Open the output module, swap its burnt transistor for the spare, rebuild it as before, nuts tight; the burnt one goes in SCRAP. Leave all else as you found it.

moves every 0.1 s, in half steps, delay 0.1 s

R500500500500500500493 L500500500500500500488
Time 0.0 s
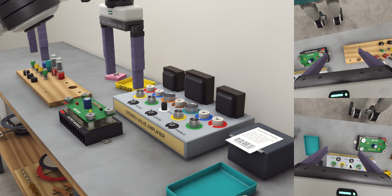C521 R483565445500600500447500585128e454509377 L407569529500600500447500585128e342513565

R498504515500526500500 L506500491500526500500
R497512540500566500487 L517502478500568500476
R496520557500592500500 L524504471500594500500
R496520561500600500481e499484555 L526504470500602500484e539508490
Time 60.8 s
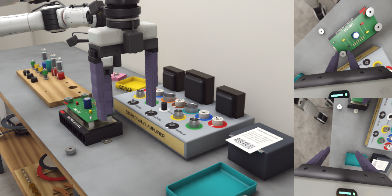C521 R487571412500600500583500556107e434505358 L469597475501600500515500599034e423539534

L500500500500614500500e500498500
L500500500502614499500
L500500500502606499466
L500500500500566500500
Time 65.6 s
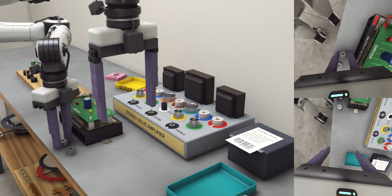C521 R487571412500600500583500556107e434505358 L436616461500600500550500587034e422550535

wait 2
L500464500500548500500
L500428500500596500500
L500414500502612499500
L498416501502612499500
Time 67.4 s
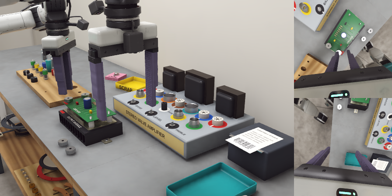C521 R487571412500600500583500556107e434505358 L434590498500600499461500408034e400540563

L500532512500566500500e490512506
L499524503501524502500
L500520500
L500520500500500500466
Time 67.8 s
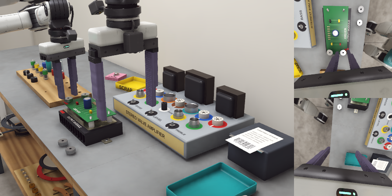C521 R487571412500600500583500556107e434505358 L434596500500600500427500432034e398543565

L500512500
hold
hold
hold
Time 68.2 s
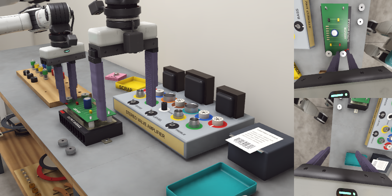C521 R487571412500600500583500556107e434505358 L434598500500600500427500432024e398544565

hold
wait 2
L502500499502450499500
L502500499500402500500
L502500499499384498500e498494504
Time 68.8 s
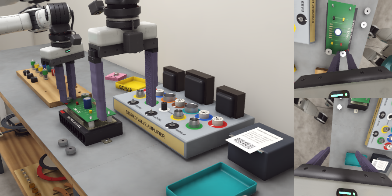C521 R487571412500600500583500556107e434505358 L434598500500600500456500410024e398544565

L503500501499382498500
L503500501500384500500
Re498500501 L503500501500384500500e500492500
L503500501500382500500
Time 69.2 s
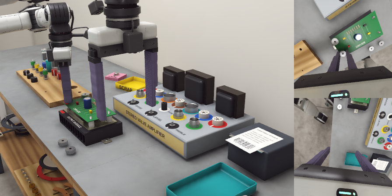C521 R487571412500600500583500556107e434504358 L434598500500600500540500409024e398542565

L501500502500382500500
L501500502500382500500
L501500502500382500500e497490502
L501500502500382500500
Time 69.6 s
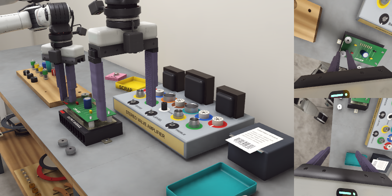C521 R487571412500600500583500556107e434505359 L434598500500600500596500474024e398541565

L501500502500384500500
L501500502500384500500
L501500502500382500500
L501500502500382500500e498492501
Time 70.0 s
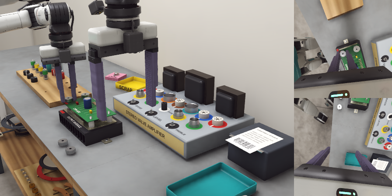C521 R487571412500600500583500556107e434505359 L434598500500600500582500558024e398541565

L499500503500384500500
L499500503500384500500
L498500501500382500500
L498500501500382500500e498492501
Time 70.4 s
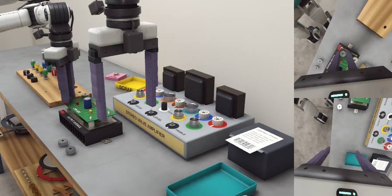C521 R487571412500600500583500556107e434504359 L434598500501600500508500600024e397539565

L500500500498382501500
L500500500498382501500
L500500500498384501500e497490502
L500500500498384501500
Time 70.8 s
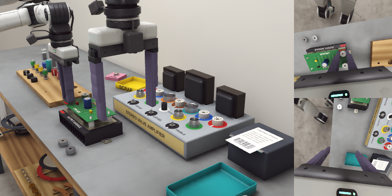C521 R487571412500600500583500556107e434505359 L434598500500600500428500569024e397537565

L500500500500382500500
L500500500499382498500
L500500500499392498510
L500500500500432500500
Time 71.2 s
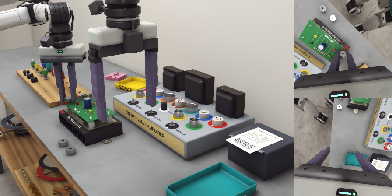C521 R487571412500600500583500556107e434505359 L434598500500600500400500491024e397537565

hold
hold
L500500500499500498500
hold
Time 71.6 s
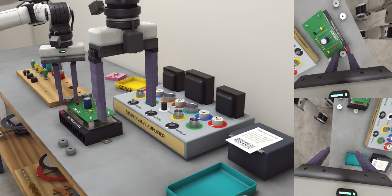C521 R487571412500600500583500556107e434505359 L434598500500600500402500480034e397537565

L500500500500508500500e498494501
L502500499500550500500e502494496
L502500499500594500500
L500500500500614500500
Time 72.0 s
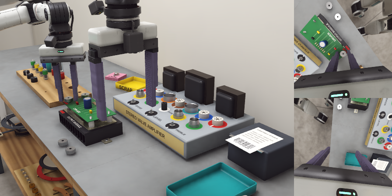C521 R487571412500600500583500556107e434505359 L434598500501600500401501516034e397537565

L498500501500618500500
L500500500502618499500
L500500500502618499500e502502499
L500500500503618501500
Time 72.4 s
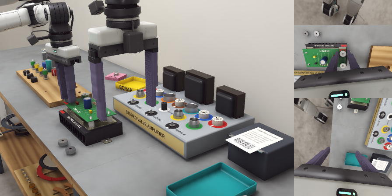C521 R487571412500600500583500556107e434505359 L434598500501600500460500592034e397538565

L500500500501618502500
L500500500500618500500
L500500500500620500500e500502500
L500500500502620499500
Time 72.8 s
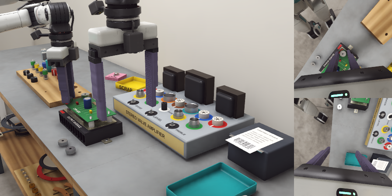C521 R487571412500600500583500556107e434504359 L434598500500600500537500593034e397540565

L500500500502618499500
L500500500500618500500
L500500500500618500500e498498501
L500500500500618500500
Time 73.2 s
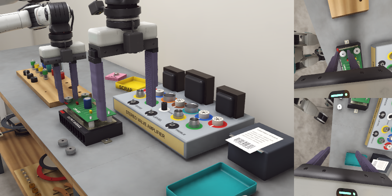C521 R487571412500600500583501556107e434505359 L434598500500600500595500530034e397540565

L500500500502618499500
L500500500502618499500
L500500500500618500500
L500500500500618500500e500504500
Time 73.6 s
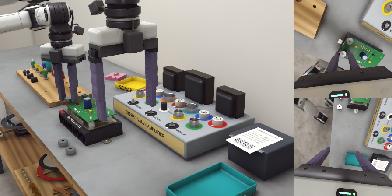C521 R487571412500600500583500556107e434505359 L434598500500600500583500445034e398542565

L500500500500618500500
L500500500500618500500
L500502500502618499500e500502500
L500500500502618499500
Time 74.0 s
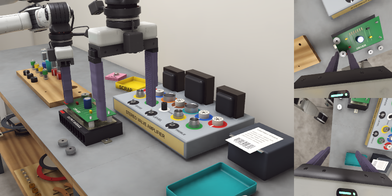C521 R487571412500600500583500556107e434504359 L434598500500600500510500400034e398543565

L500500500500620500500
L500500500500618500500
L500500500500610500466e499500503
L500500500500570500500
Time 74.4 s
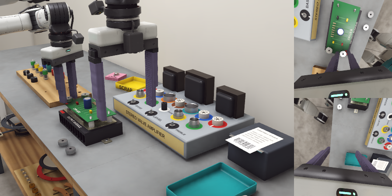C521 R487571412500600500583500556107e434504359 L434598500500600500430500429034e398544565

hold
hold
L500500500500500500500
hold
hold
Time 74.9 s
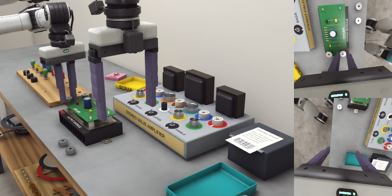C521 R487571412500600500583500556107e434504359 L434598500500600500422500437024e398543565

L500500500500450500500
L500500500500400500500
L500500500500384500500
L500500500500382500500e497490499
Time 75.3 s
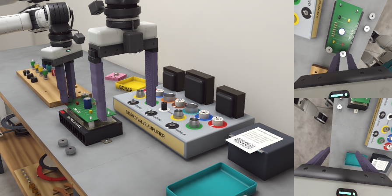C521 R487571412500600500583500556107e434504359 L434598500500600500470500405024e398543565

L500500500500382500500
L500500500500382500500
L500500500499382498500
L500500500499380498500
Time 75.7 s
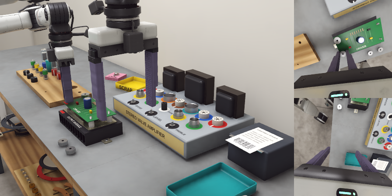C521 R487571412500600500583500556107e434504359 L434598500500600500555500417024e398542565

Re500502500 L500500500497380499500e497492502
L500500500497382499500
L501500502499382498500
L501500502500382500500
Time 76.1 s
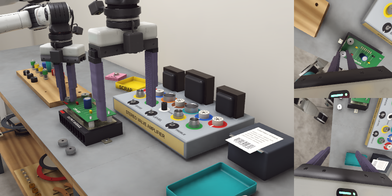C521 R487571412500600500583500556107e434505358 L434598500500600500600500491024e398541565

L501500502500382500500e498492501
L500500500500382500500
L500500500500382500500
L500500500500382500500
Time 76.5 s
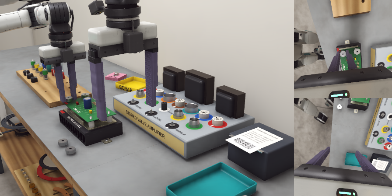C521 R487571412500600500583500556107e434505358 L434598500500600500570500572024e398540565

L500500500500380500500e498490501
L500500500500380500500
L500500500500382500500
L500500500499382498500
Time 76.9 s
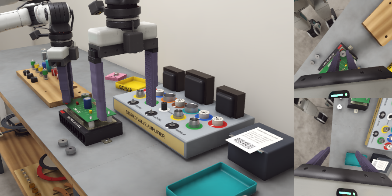C521 R487571412500600500583500556107e434505359 L434598500500600500488500599024e398539565

L500500500499382498500e495490503
L500500500500382500500
L500500500497382499500
L500500500497382499500
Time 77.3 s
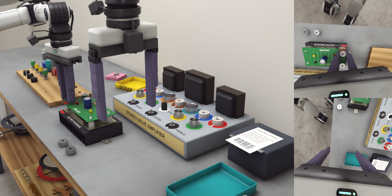C521 R487571412500600500583500556107e434505358 L434598500500600500415500553024e397537565

L500500500500382500500e498490501
L500500500500390500510
L500500500500430500500
hold
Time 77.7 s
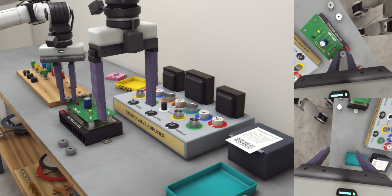C521 R487571412500600500583500556107e434505359 L434598500500600500402500482034e397536565

L500500500500496500500
L500500500499508498500
L500500500500550500500
L500500500500594500500
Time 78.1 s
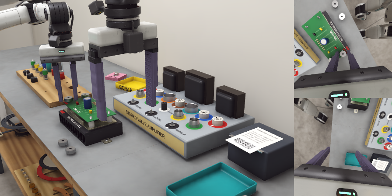C521 R487571412500600500583500556107e434505358 L434598500500600500400500496034e397536565

L502500499500614500500
L500500500500618500500e500502500
L500500500502620499500
L500500500502618499500
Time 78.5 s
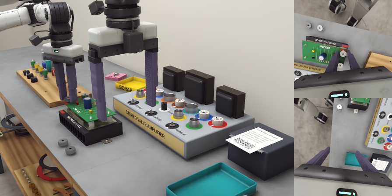C521 R487571412500600500583500556107e434505358 L434598500501600500433501574034e397538565

L500500500501618502500
L500500500500618500500e500504500
L500500500500618500500
L500500500502618499500
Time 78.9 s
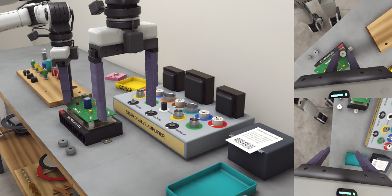C521 R487571412500600500583500556107e434504358 L434598500500600500515500599034e397539565

L500500500502618499500e502504499
L500500500500618500500
L501500502500618500500
L501500502502620499500e500502500
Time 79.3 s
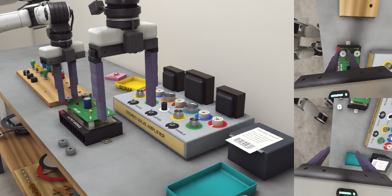C521 R487571412500600500583500556107e434504358 L434598500500600500591500540034e397541565

L500500500502620499500
L499500498500618500500
L500500500500618500500
L500500500502618499500e500498500
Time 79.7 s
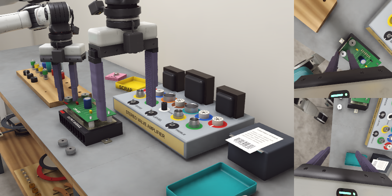C521 R487571412500600500583500556107e434505358 L434598500500600500593500464034e398542565

L500500500502618499500
L500500500500618500500
L500500500500618500500
L500500500500618500500
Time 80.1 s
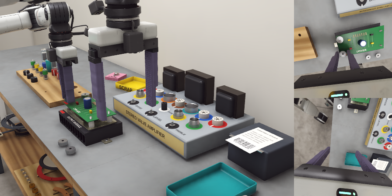C521 R487571412500600500583500556107e434505359 L434598500500600500531500405034e398543565

L500500500502618499500e500500500
L500500500502618499500
L500500500500618500500
L500500500500610500465
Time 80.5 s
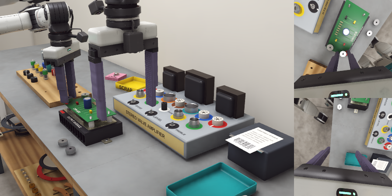C521 R487571412500600500583500556107e434505359 L434598500500600500445500416034e398543565

L501500502500570500500
hold
L500500500
hold
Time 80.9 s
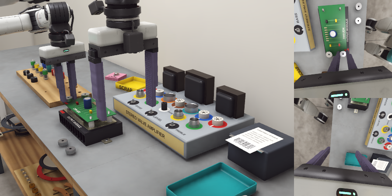C521 R487571412500600500583500556107e434505359 L434598500500600500422500437023e398544565

hold
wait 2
L500500500500452500500e500492500
L500500500500402500500
L500500500500384500500
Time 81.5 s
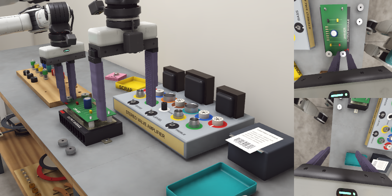C521 R487571412500600500583500556107e434504358 L434598500500600500441500420023e398543565

L500500500500382500500
Re500502500 L500500500500380500500e498490501
L500500500500380500500
L501500502500382500500
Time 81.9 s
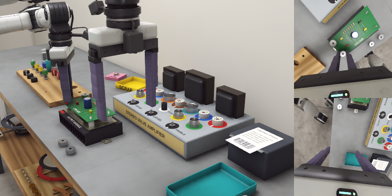C521 R487571412500600500583500556107e434505358 L434598500500600500525500403023e398542565

L501500502500382500500
L501500502500382500500e498490501
L501500502500382500500
L501500502499380498500
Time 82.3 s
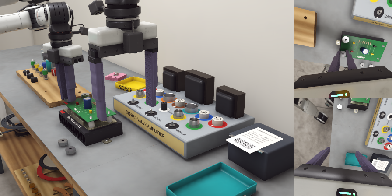C521 R487571412500600500583500556107e434505358 L434598500500600500591500458023e398541565

L501500502499380498500
L501500502499382498500
L501500502500382500500e498492501
L500500500500382500500
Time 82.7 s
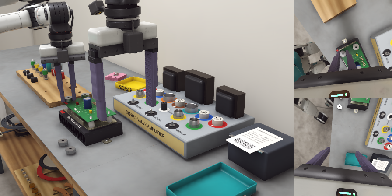C521 R487571412500600500583500556107e434505358 L434598500500600500589500545023e398540565

L500500500500382500500
L500500500499382498500
L500500500499380498500e497492502
L500500500498380501500
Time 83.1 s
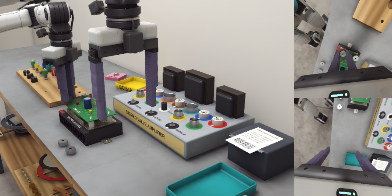C521 R487571412500600500583500556107e434505358 L434598500501600500521500598023e398539565

L500500500498382501500
L500500500499382498500e495490503
L500500500499382498500
L500500500497382499500
